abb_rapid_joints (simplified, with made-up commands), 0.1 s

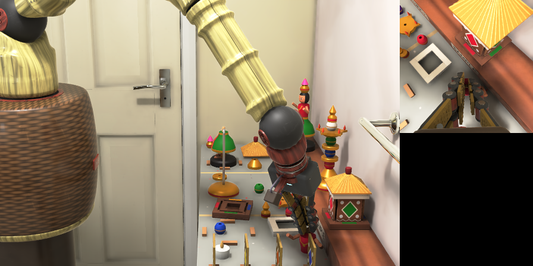R joints 32 62 12 68 -137 -44 62, 719 -276 68, 29 38 -88, 80 -60 0, 7. Torso joints 255. Camera 517 -1379 591, -3 96 -28, 100 3 -1
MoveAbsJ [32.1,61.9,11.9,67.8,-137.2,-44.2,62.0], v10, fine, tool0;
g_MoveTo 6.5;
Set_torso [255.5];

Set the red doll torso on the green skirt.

MoveAbsJ [32.1,60.9,12.0,68.7,-136.8,-43.8,62.6], v40, fine, tool0;
g_MoveTo 7.6;
